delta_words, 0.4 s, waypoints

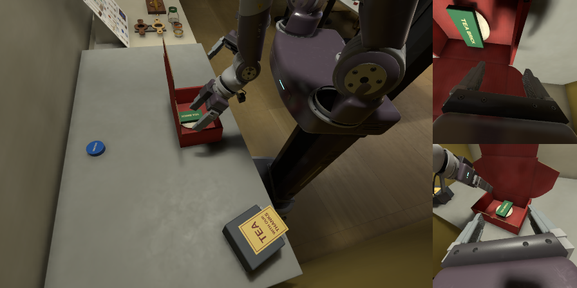R 55 422 671, -63 40 -67, -74 -6 66, 94. L -23 480 444, -58 81 -10, 17 0 -99, 82. Base. Camera 615, 7 81 58, 100 -9 0

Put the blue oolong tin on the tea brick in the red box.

R right 0 tipaway 0 L left 5 up 19 near 157 cw 11 tipleft 4 close 1
